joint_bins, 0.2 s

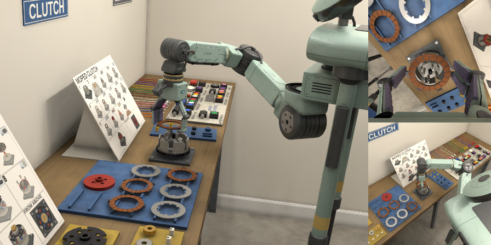R joints 44 108 -72 114 -67 98 -3, 620 124 939, 1 0 -100, 98 -22 1, 100. Torso joints 581. Base. Camera -13 1371 1426, 40 -86 -32, -89 -44 6

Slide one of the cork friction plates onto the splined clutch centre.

138 125 121 137 123 120 124 211 128 128 128 128
